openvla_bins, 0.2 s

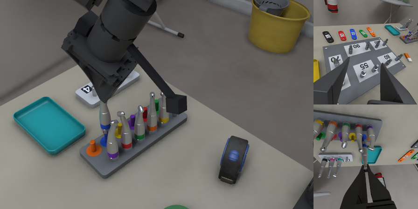R -83 -15 577, -47 45 75, -45 61 -65, 8. L -330 301 245, -21 -30 93, 97 -18 16, 75. Camera 528, 2 -72 -69

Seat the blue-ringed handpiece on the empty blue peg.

128 129 129 128 128 128 0 128 128 128 128 128 128 255
